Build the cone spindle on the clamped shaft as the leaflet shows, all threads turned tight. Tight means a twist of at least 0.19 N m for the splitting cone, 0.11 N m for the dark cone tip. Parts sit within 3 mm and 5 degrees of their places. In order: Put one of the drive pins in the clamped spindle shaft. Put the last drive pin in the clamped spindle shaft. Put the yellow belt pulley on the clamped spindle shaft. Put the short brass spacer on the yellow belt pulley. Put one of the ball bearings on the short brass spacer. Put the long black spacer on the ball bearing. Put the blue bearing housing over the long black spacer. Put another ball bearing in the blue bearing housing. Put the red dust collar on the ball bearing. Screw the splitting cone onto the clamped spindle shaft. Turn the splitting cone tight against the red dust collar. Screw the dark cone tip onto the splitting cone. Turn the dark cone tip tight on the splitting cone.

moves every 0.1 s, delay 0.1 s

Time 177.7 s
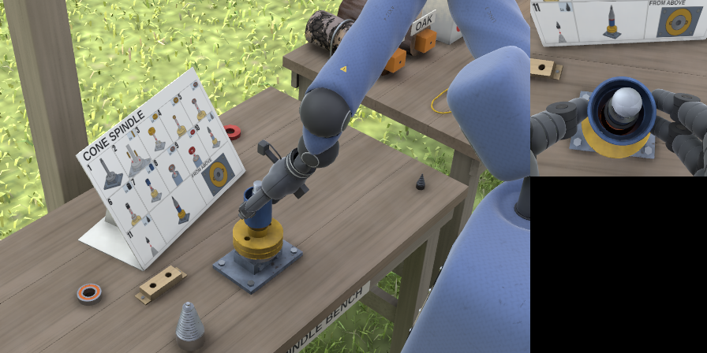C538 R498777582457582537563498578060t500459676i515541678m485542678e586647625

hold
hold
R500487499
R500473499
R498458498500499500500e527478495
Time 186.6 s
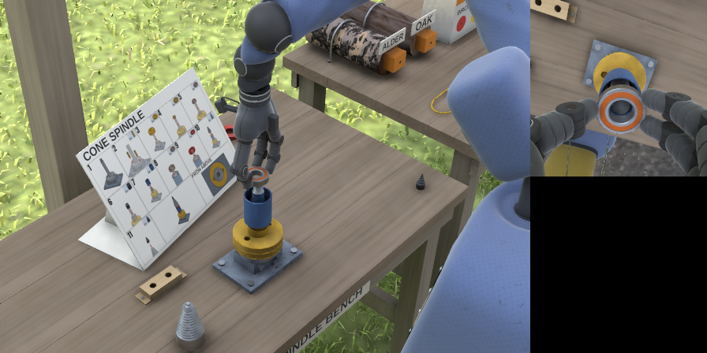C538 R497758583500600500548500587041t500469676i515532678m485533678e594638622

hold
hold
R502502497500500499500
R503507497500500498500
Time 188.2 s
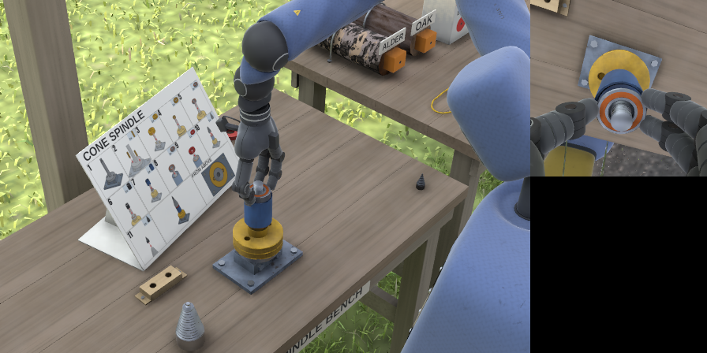C538 R498768582501600500548499587043t500468676i515533678m485534678e590644624

Rt500499500i500501500m500501500
Rt500498500i500502500m500502500
R500498498t500497500i500503500m500503500
R500496499
R500492499i500502500m500502500
R500489499t500499500i500501500m500500499e503493497
R501488499t500498500m500499500e504493497
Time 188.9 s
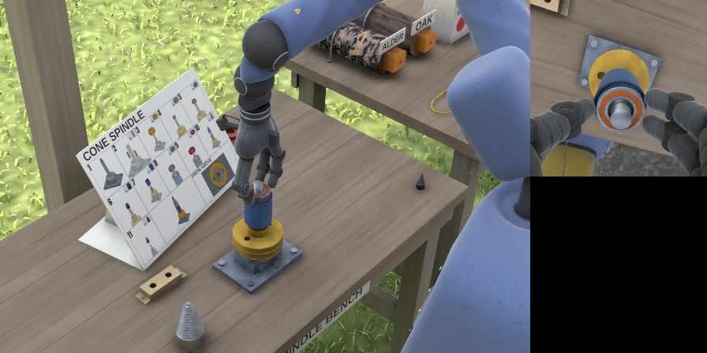C538 R498767583501600500548499587049t500464676i515536678m485537678e591643624

R502489499501500500500t500503501i500495500m500496500
R502493499t500511501i500488500m500489501
Ri500488500m500488500
R500498499501500499500i500489500m500488500
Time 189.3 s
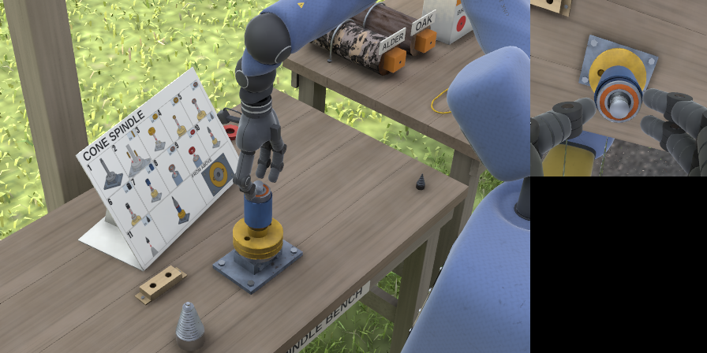C538 R499763583501600501548498587042t500467677i515532678m485533678e592640623

Rt500506500i500495500m500494500
R499499498501500500500t500502500i500499500m500499500
R500500498501500500500t500508497i500495498m500496498
R500500498502500500500t500501500i500498500m500498500
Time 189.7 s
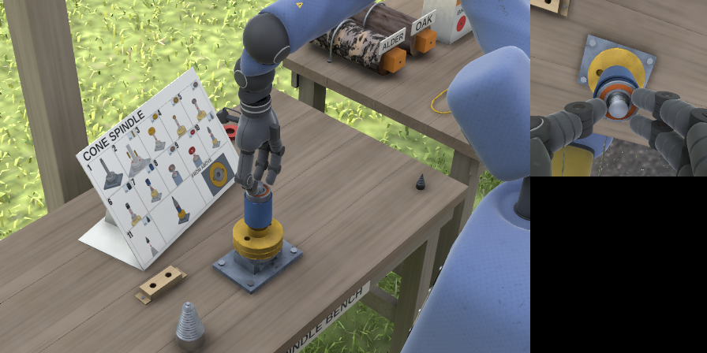C538 R498763583502600502548497587023t500476677i515522678m485523678e591640622

hold
R500500499
R500501499501500499500
R500502499
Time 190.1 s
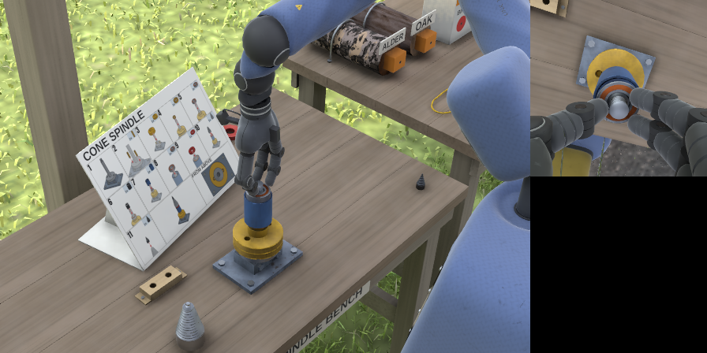C538 R498764583502600504548496587020t500478677i515520678m485521678e590640622

R500504498
R500508499
R501510499
R501512499
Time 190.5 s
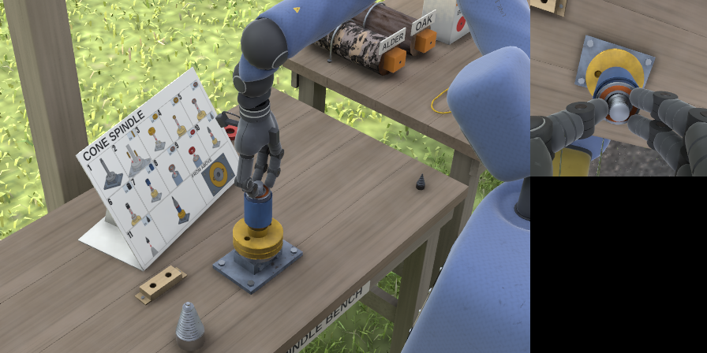C538 R498765583503600504548495587020t500478677i515520678m485521678e589640622

R501515499500500500500
R500515499
R501514499
R501512499
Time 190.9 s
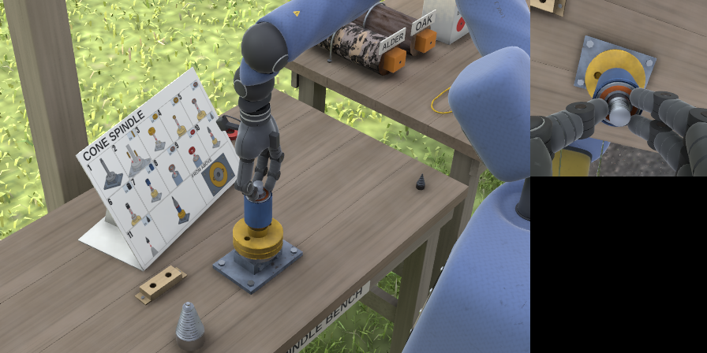C538 R498767583502600504548495587020t500478676i515521678m485521678e588642622

Rm500499500
hold
hold
R501499500
R501486502t500503499i500497499m500497499
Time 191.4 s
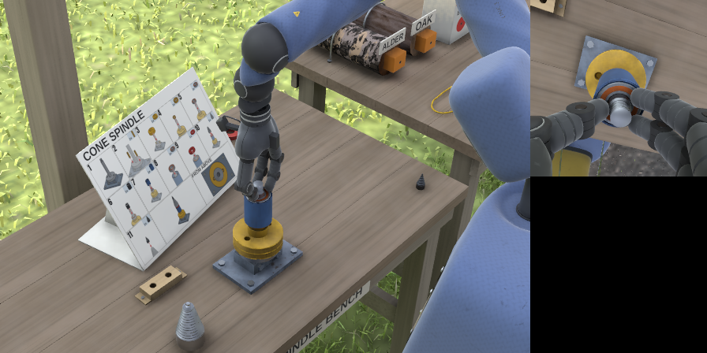C538 R498767583502600504548495587020t500478676i515521678m485521678e589642623

R501471512502501502500i500497499e518485496
R502462525504501505500t500496500i500505500m500505500e529482498
R504469540505501506500t500488499i500514501m500514501e534491504
R503484551504501506500t500478500i500522501m500522501e533502510
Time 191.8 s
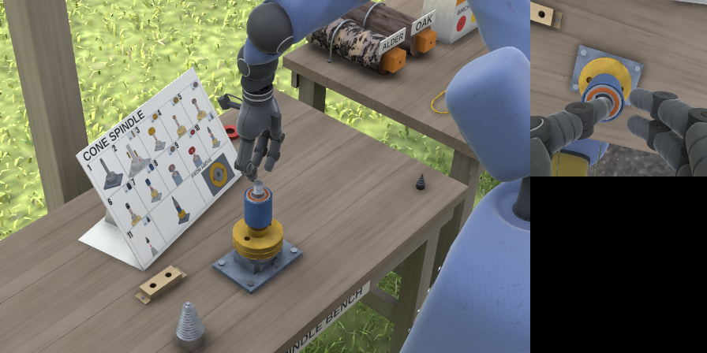C538 R498756590498600507549495587023t500476676i515522678m485522677e595637621

R501497556504502506500t500482500i500519500m500519500e529510513
R499502556504502506500m500512500e527512514
R500505554505502506500e525515514
R500507554505501507500e524517514
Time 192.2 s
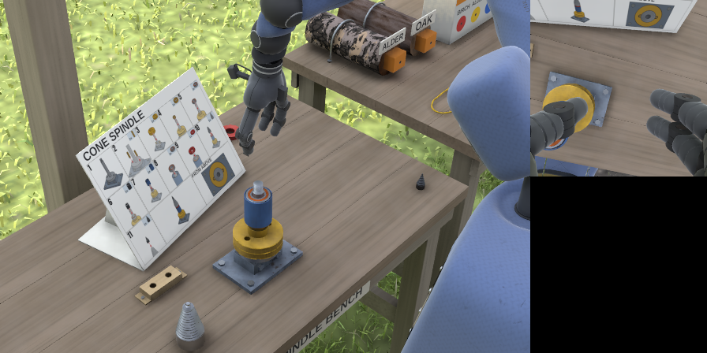C538 R498755614490599512552495585063t500456676i515542678m485542678e608639626

R500509553505501507500
R499511554505502507500
R498514554505502507500
R498515553505501507500e522537520
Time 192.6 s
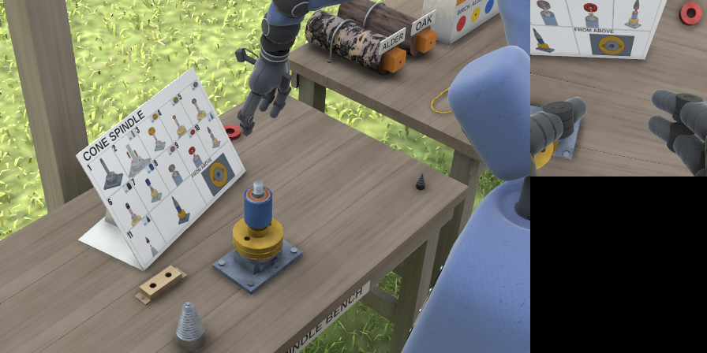C538 R498760638481597518554495584065t500456676i515543678m485543678e618646631

R498516552505501508500e522540520
R498518553505502508500e519534516
R497519553505502508500e514527512
R496521550505501507500
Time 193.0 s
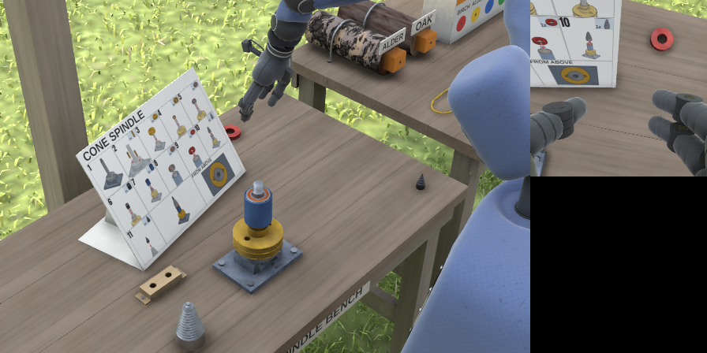C538 R497767661472593524556496583065t500456676i515543678m485543678e625659638

R495523550505501507500
R494525549504501508500
R493527548504501508500
R492529546505501508500
